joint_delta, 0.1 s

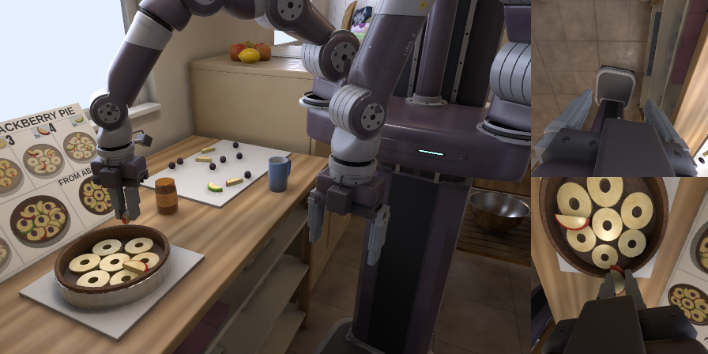R joints 32 51 17 76 -1 36 -57, 456 -440 101, -1 0 -100, 44 -90 0, 21. L joints -33 20 38 99 0 22 33, 351 2 143, 0 0 -100, 0 -100 0, 94. Torso joints 779. Base. Camera 849 201 502, -74 -53 -42, -59 81 0

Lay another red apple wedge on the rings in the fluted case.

R482542491458501504413496 L500500500501501500499500 B500500500
